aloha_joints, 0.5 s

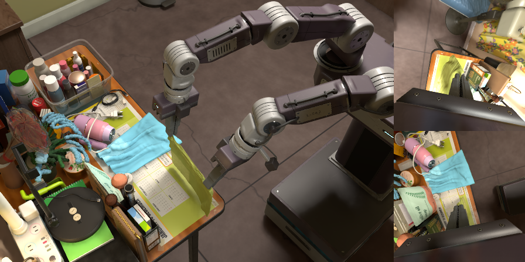R joints 14 60 38 0 74 -97, 601 -320 904, 14 -3 -99, -98 12 -14, 2. L joints -32 61 44 -6 46 -55, 624 -135 891, 46 -19 -87, 89 5 46, 3. Torso joints 579. Camera 1012 257 1905, -38 -43 -82, -76 65 0
[-0.550, 1.073, 0.760, -0.106, 0.795, -0.965, 0.03, 0.240, 1.040, 0.655, 0.002, 1.300, -1.692, 0.02, 0.579]

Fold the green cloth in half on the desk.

[-0.510, 1.158, 0.653, -0.105, 0.625, -0.997, 0.05, 0.232, 1.017, 0.696, 0.004, 1.116, -1.685, 0.03, 0.579]
